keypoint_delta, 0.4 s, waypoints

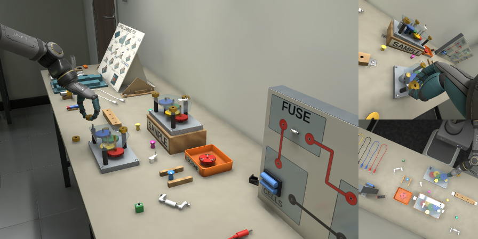R -286 413 989, 0 100 0, 95 0 -33, 18, tips 12 23 104, 17 54 105, 3 52 105. Base. Camera 1321, 0 40 92, 100 1 0

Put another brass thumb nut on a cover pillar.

R508507490515499495487499503t501513496i500490497m500497499 B500500500
